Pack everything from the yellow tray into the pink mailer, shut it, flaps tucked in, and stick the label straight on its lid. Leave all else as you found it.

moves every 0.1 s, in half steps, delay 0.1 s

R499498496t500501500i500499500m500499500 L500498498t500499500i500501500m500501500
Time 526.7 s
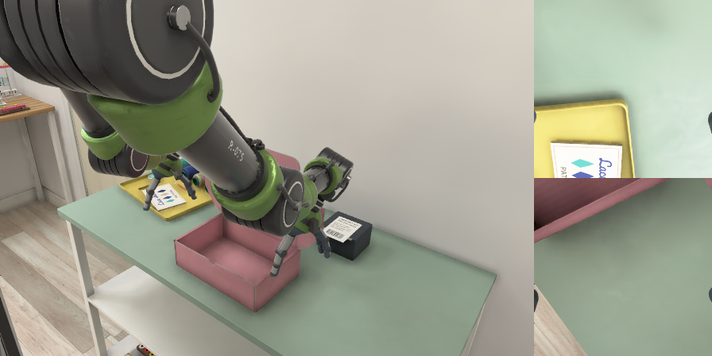C526 R522655453500600500583500555126t500425646i512574647m488574647e499576387 L426663535500600500417500445126t500575645i512426647m488426647e419592462

R518496489507508496500t500509500i500491500m500491500 L508494506502496493500t500491500i500509500m500509500
R543488475519518487500t500512500i500488500m500488500 L522488521505490486500t500488500i500512500m500512500
R567474453533530482500t500511500i500489500m500489500 L536480536508484475500t500489500i500511500m500511500
R576460434540536480500t500510499i500490499m500490499 L547474548509478469500t500489500i500511500m500511500
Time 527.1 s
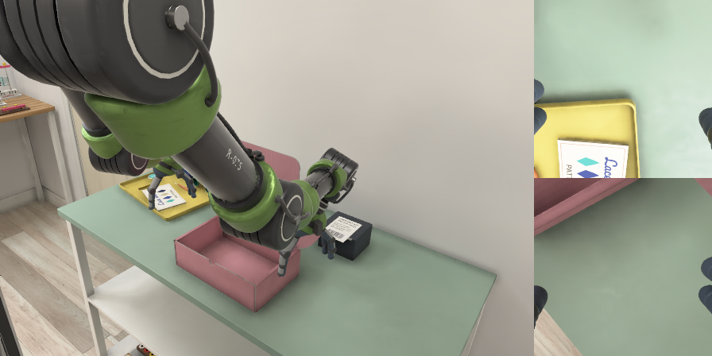C526 R528653450506599509588490547109t500436646i512562647m488562647e497584378 L429662538507600502420507441110t500564646i512437647m488437647e419591464

R578446417545542481500t500511500i500489500m500489500 L553472557512474464500t500489500i500511500m500511500
R568430399550544484500t500511500i500489500m500489500 L562470565513472460500t500489500i500511500m500511500
R553416382554544487500t500512500i500488500m500488500 L569468571514468455500t500489500i500511500m500511500
R542406372555544488500t500511500i500489500m500489500 L576466572515464453500t500489500i500511500m500511500
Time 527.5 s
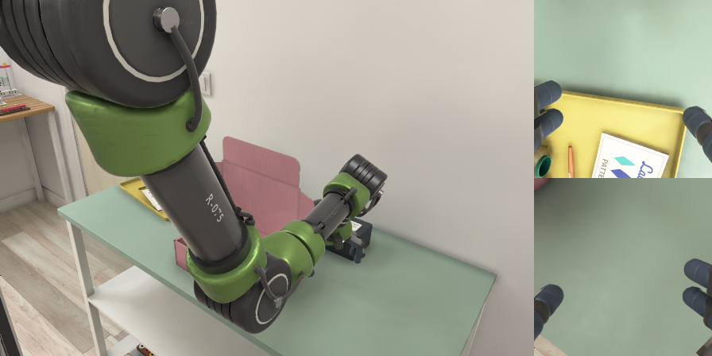C526 R541642434521592533594472518084t500448646i512550647m488550647e490597353 L441657550528595512435529430085t500552646i512449647m488449647e419587471

R537402367555544490500t500506500i500496500m500496500 L580464567516460455500t500494500i500504500m500504500
R537402367555544490500t500507500i500495500m500495500 L587464553513454460500t500494500i500505500m500505500
R538404369558546492500t500503500 L592462539508450465500t500497500i500503500m500503500
R538404369558546492500t500506500i500495500m500495500 L598456521499446471500t500494500i500505500m500505500
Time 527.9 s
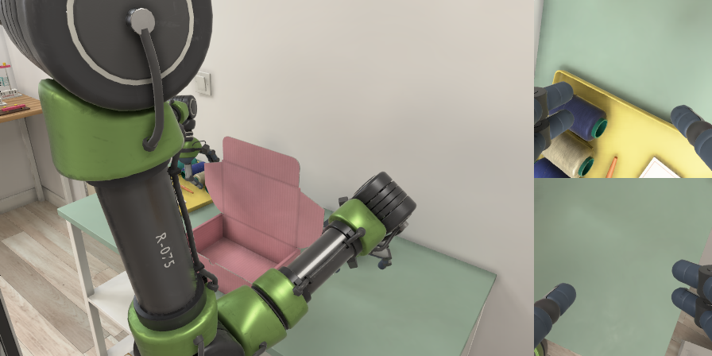C526 R548625412538575554593467482069t500457646i512543647m488543647e474601332 L456651561545584529465547419071t500544646i512456647m488456647e420585475

R538406369555544490500t500515498i500487499m500487499 L601448510488448476500t500484498i500512499m500512499
R538406371553542489500t500504500i500497500m500497500 L598438498474452480500t500497500i500503500m500503500
R538406371549542488500t500498500i500501500m500501500 L597432492465456482500t500502500i500499500m500499500
R538406371540536486500 L596428489459458483500i500496500m500496500
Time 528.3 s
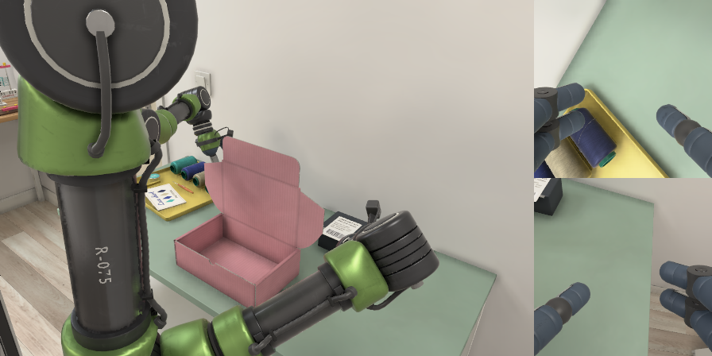C526 R555608390556554563582473449056t500464645i512537647m488537647e458601327 L474641562546582533497539408058t500537646i512462647m488462647e425582477

R538406371531532484500t500495500i500503500m500503500 L593428485455460484500
R540408369523528484500 L593426483453462485500t500502500
R540410369518526483500 L593426483452462483500
R541410366516524482500 L591426484453462485500
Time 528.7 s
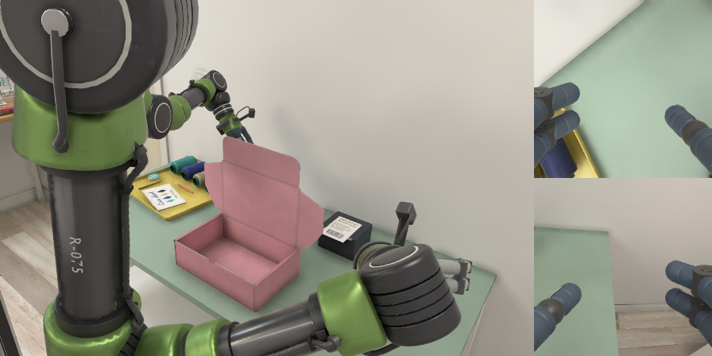C526 R562591368571538559569476432064t500459645i512540647m488540647e455600331 L490629560547586521523511403064t500541646i512460647m488460647e431575483

R538412371514524482500 L584430483457464484500
R533422385513522485500 L573440486464470486500
R526438407509518487500 L557454488470478489500
R516460440 L533472492482486494500
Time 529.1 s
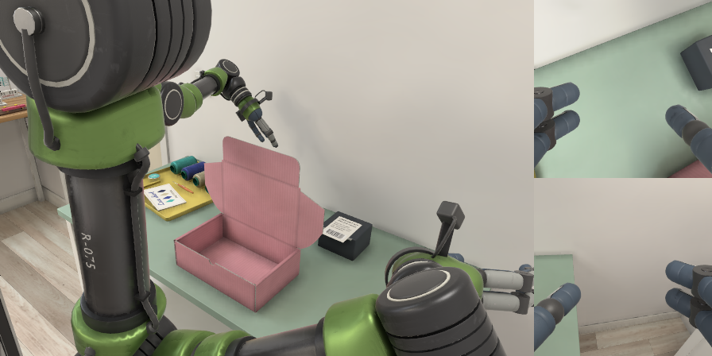C526 R568577348581526552557476422064t500459645i512540647m488540647e463601333 L504618557551586510541486410065t500541646i512460647m488460647e436569488

L513486495
hold
hold
hold
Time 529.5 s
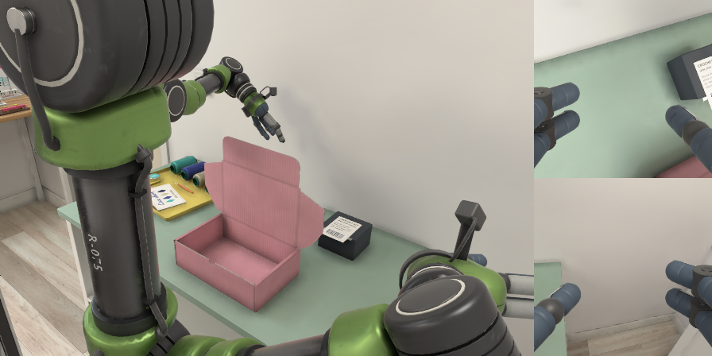C526 R569575344583525550555476420064t500459645i512540647m488540647e465601332 L506617557551585508543482412065t500541646i512460647m488460647e436569488

hold
R499500496
R500500494 L497496495
hold
hold
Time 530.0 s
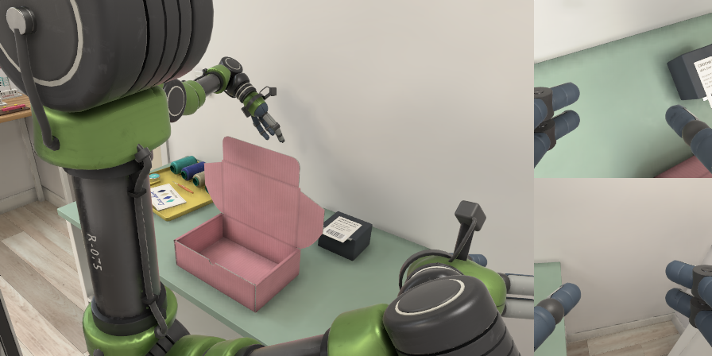C526 R569575344583525550555476420064t500459645i512540647m488540647e465601332 L506617557551585508543483412065t500541646i512460647m488460647e436569488

hold
hold
B501503502
B502511509
B504523517
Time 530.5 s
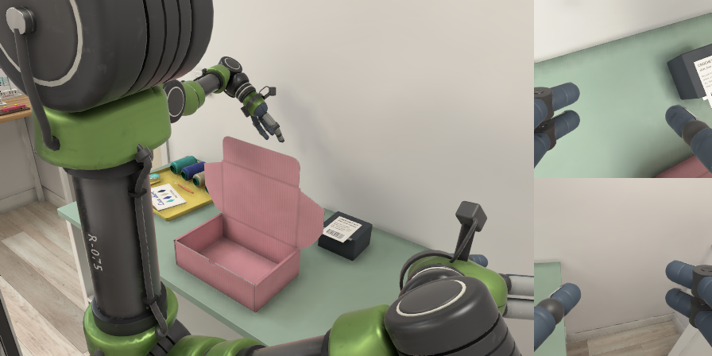C526 R569575345583525551556476421064t500459645i512540647m488540647e465601334 L505616557551585509544483412065t500541646i512460647m488460647e434569489

L495502505 B505535525
R488494513500500498500 B507544532
B508551537
B508556541
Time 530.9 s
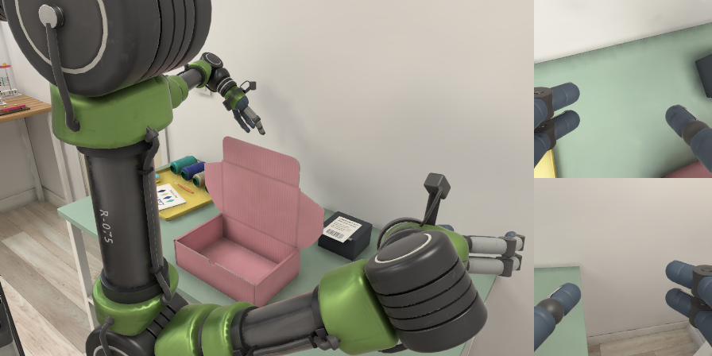C526 R563575372578525557562476426064t500459645i512540647m488540647e459601354 L482616578550586513551483416065t500541646i512460647m488460647e415569507

B508559543
B508559544
B508556542
B508551539
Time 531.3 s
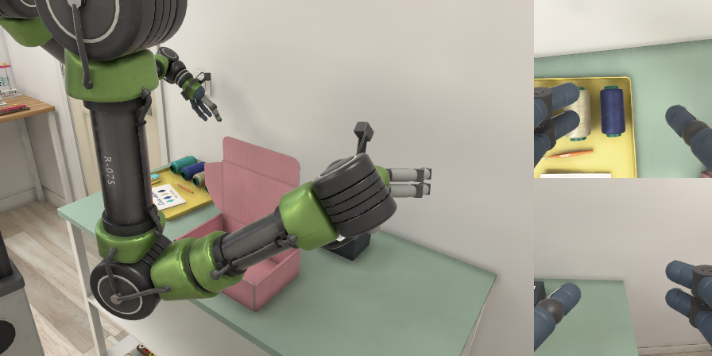C526 R549575413570524567571476434064t500459645i512540647m488540647e449601382 L442617607548585519561483423065t500541646i512460647m488460647e385569527

B507545533
B506537527
B504527520
B503515512
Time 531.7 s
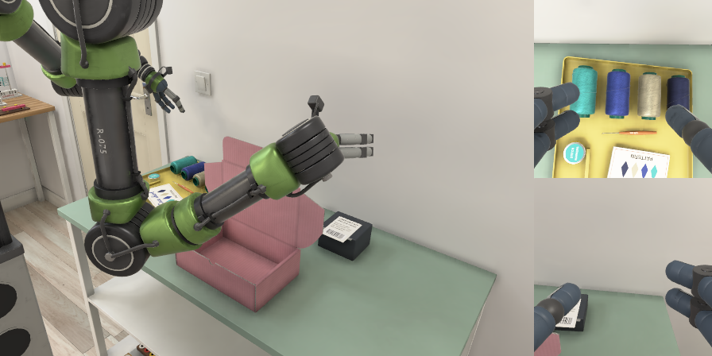C526 R535575442564524573577475441064t500459645i512540647m488540647e440601399 L410617625547585523568482429065t500541646i512460647m488460647e364570538

hold
hold
hold
hold
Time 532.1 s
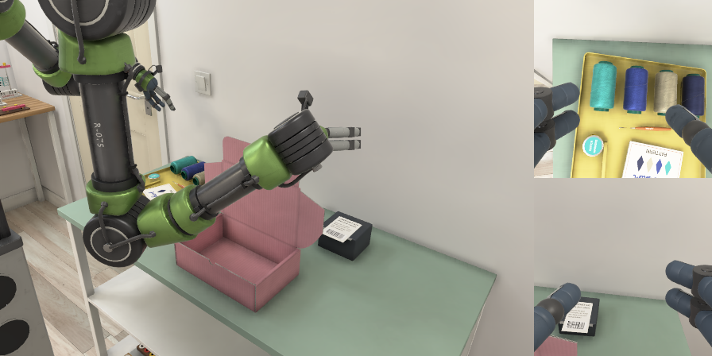C526 R535575444563524574578476442064t500459645i512540647m488540647e440601401 L407616626546585524569483430065t500541646i512460647m488460647e363570539

hold
hold
hold
hold
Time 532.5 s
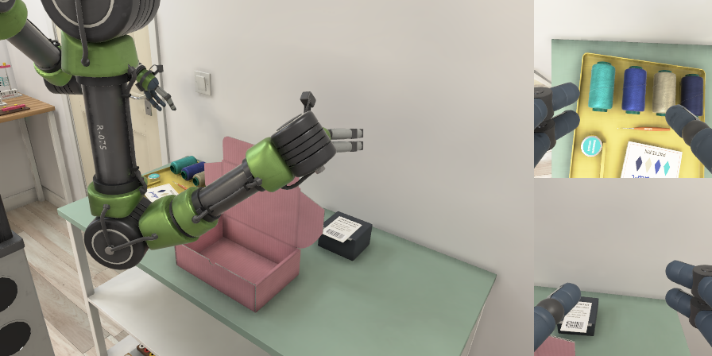C526 R534575445563524574578476442064t500459645i512540647m488540647e439601401 L406617627546585524569483430065t500541646i512460647m488460647e363569539

hold
hold
hold
hold
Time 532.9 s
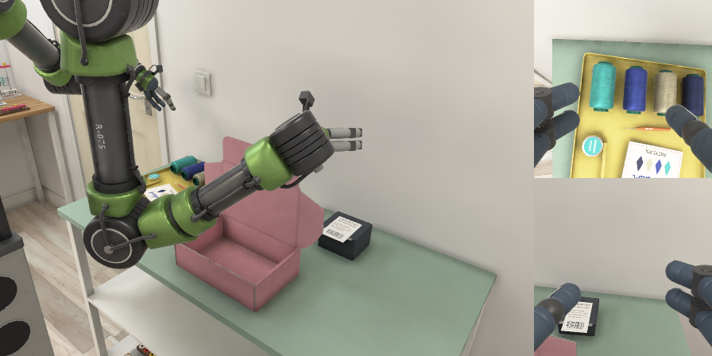C526 R534575445563524574578476442064t500459645i512540647m488540647e439601401 L407616626546585524569483430065t500541646i512460647m488460647e363569539

hold
R498504498 L498502498
R500512496e502514500 L500510498e502512502
R500526496e502528500 L500524496e502524502
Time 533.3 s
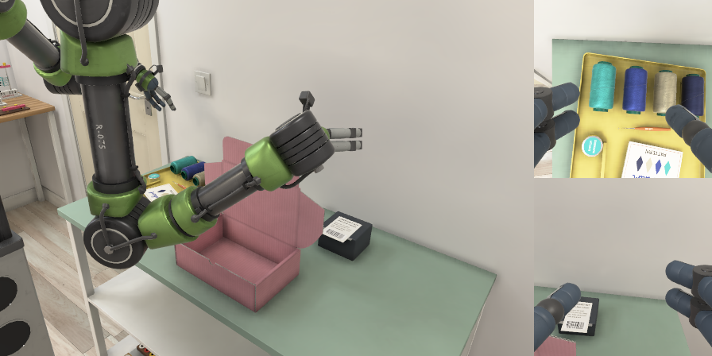C526 R534575445563524574578476442064t500459645i512540647m488540647e439602401 L407617627546585524569483430065t500541646i512460647m488460647e363569539

R500538496e504542500 L500538496e502540502
R500550498e500548500 L500548496e500546502
R500560498e496550500 L500558498e500548502
R500562498e494550500 L500560498e500548502
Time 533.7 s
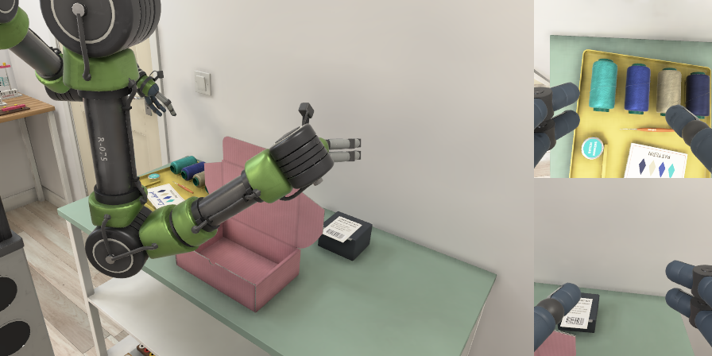C526 R534583445563524574578476442064t500459645i512540647m488540647e439610401 L407624626546585524569483430065t500541646i512460647m488460647e363577539

R498556498e496550500 L500554498e500548502
R498552496e500550500 L498550498e500548502
R500548496e504552500 L498546496e500550502
R500548496e504552500 L500546496e500550502
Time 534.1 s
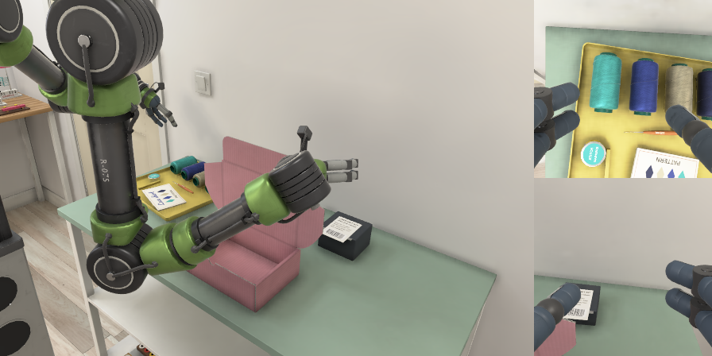C526 R534593445563524574578476442064t500459645i512540647m488540647e438619401 L407635627546585524569483430065t500541646i512460647m488460647e363586539

R500550498e502552500 L500548496e502550502
R500552498e500552500 L500550498e502548502
R500550498e502552500 L500548498e500548502
R500548498e502552500 L500548498e500548502
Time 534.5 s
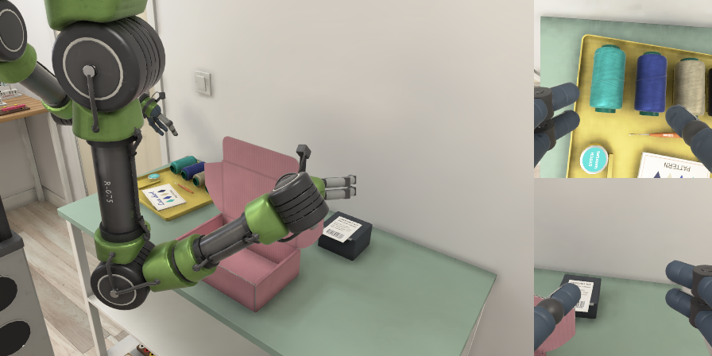C526 R534602445563524574578476442064t500459645i512540647m488540647e438628401 L407643627546585524569483430065t500541646i512460647m488460647e363595539

R500548496e502552500 L500548498e500548502
R500548496e502552500 L500548496e500550502
R500550496e500552500 L500548498e500550502
R498552498e500552500 L500548496e500550502
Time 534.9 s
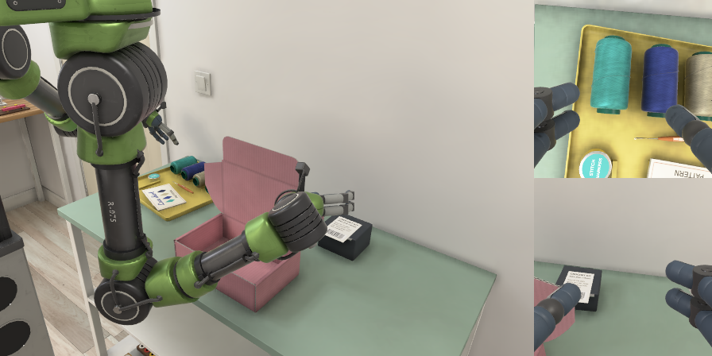C526 R534611445563524574578476442064t500459645i512540647m488540647e439637401 L407652627546585524569483430065t500541646i512460647m488460647e363604539

R498552498e500552500 L498548498e500550502
R498550498e502552500 L498548498e500550502
R500548498e504552500 L498546498e500550502
R500540498e508552499 L500540498e502550502
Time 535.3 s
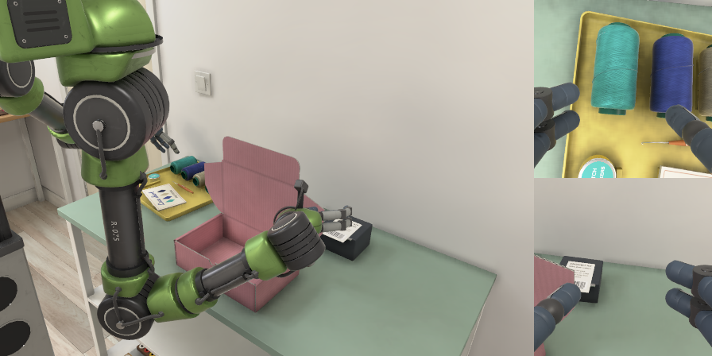C526 R534620445563524574578476442064t500459645i512540647m488540647e438646401 L406661627546585524569483430065t500541646i512460647m488460647e363613539

R500530498e508542499 L500528498e502540500
R500516496e506526498 Le502524500
hold
L500500496
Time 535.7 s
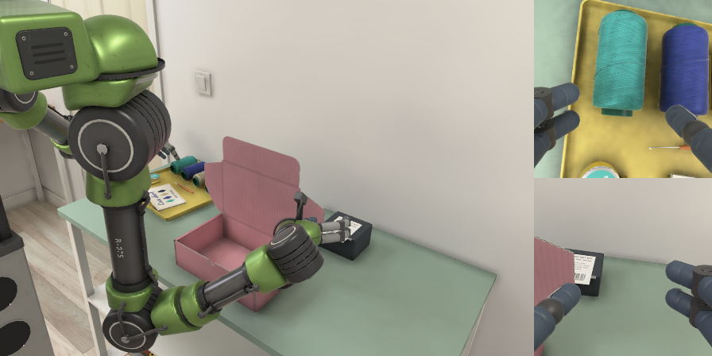C526 R534624445563524574578476442064t500459645i512540647m488540647e440651401 L407666627546585524569483430065t500541646i512460647m488460647e363619539

hold
hold
hold
hold
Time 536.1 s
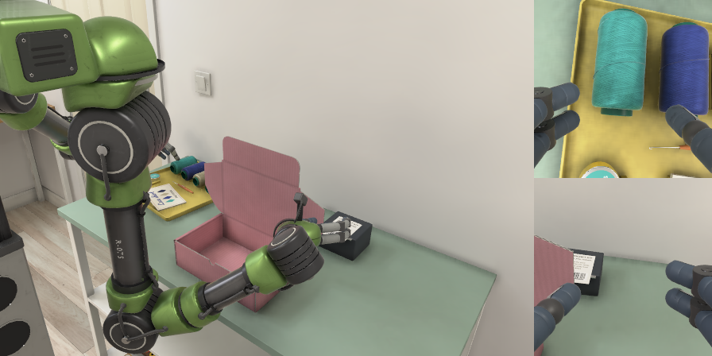C526 R534625445563524574578476442064t500459645i512540647m488540647e440651401 L407666626546585524569483430065t500541646i512460647m488460647e363619539

E487501
E461502
E427503
E395504
R500500498 E373505
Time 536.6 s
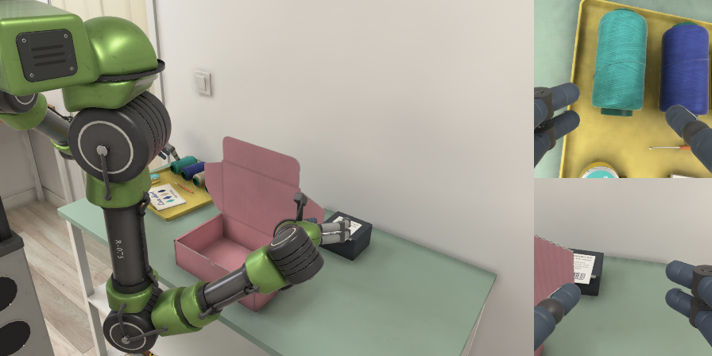C526 R534625445563524574578476442064t500459645i512540647m488540647e440651401 L407666626546585524569483430065t500541646i512460647m488460647e363619539

E364505
E371505
E392504
E425503
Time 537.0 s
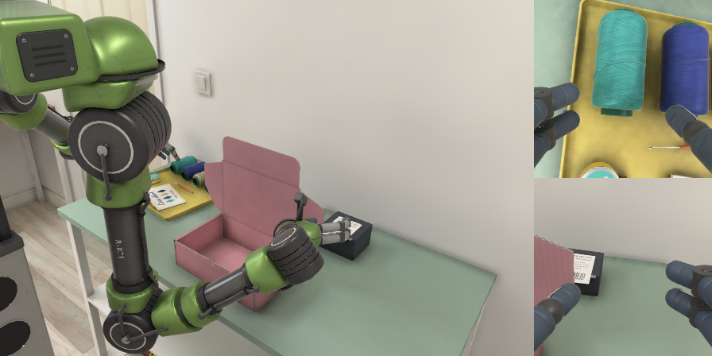C526 R534625445563524574578476442064t500459645i512540647m488540647e440651401 L407666627546585524569483430065t500541646i512460647m488460647e363619539

hold
hold
hold
hold
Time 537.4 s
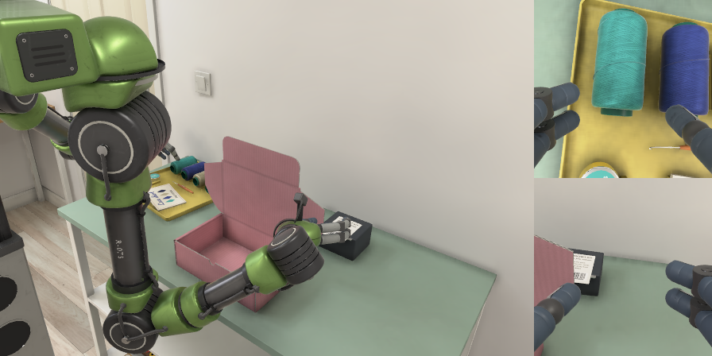C526 R534625445563524574578476442064t500459645i512540647m488540647e440651401 L407666626546585524569483430065t500541646i512460647m488460647e363619539

hold
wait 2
L506512505
L512526513
L520538517
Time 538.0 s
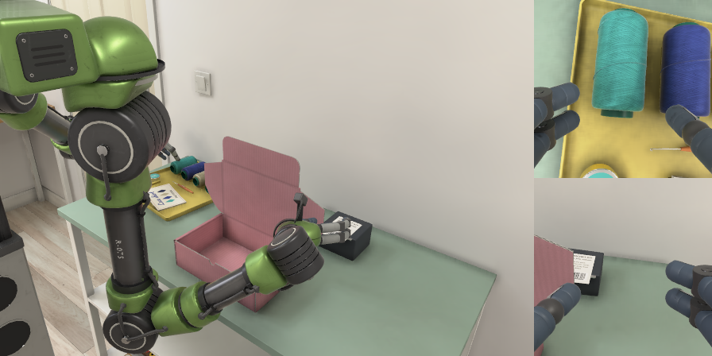C526 R534625445563524574578476442064t500459645i512540647m488540647e440651401 L408668628546585524569482430065t500541646i512460647m488460647e363617540

L523544517
L524544515
L522540511
L515524504
